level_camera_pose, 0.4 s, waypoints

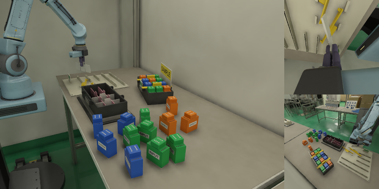R -370 297 1230, 0 100 0, -55 0 -83, 2. Base. Camera 441, 0 38 93, 100 -1 0
R407574557500600500445500417002 B500500500

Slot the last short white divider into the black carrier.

R421574534500600500485500401000
